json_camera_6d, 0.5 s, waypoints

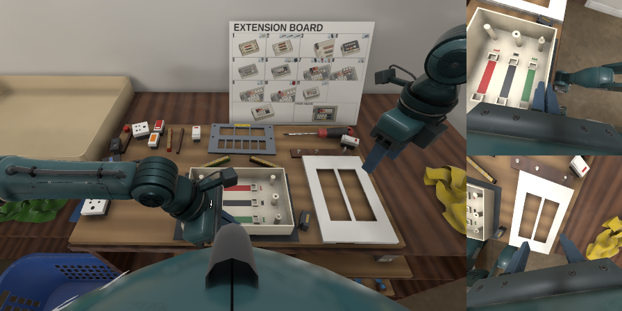R 293 7 450, 1 66 75, 87 -37 32, 60. L 3 152 473, 58 54 61, -1 75 -66, 3. Base. Head 0 49. Camera 505, 0 -66 -75
{"right": {"position": [0.293, 0.007, 0.450], "rotation": [-0.492, -0.652, 0.577, 0.871, -0.374, 0.320], "gripper": 0.060}, "left": {"position": [0.003, 0.152, 0.473], "rotation": [0.814, -0.379, -0.440, -0.005, 0.752, -0.659], "gripper": 0.003}, "base": [0.000, 0.000, 0.000], "head": [-0.004, 0.851]}

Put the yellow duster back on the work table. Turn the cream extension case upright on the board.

{"right": {"position": [0.293, 0.007, 0.450], "rotation": [-0.492, -0.652, 0.577, 0.871, -0.374, 0.320], "gripper": 0.060}, "left": {"position": [0.002, 0.152, 0.473], "rotation": [0.814, -0.383, -0.436, -0.005, 0.747, -0.665], "gripper": 0.020}, "base": [0.000, 0.000, 0.000], "head": [-0.005, 0.851]}
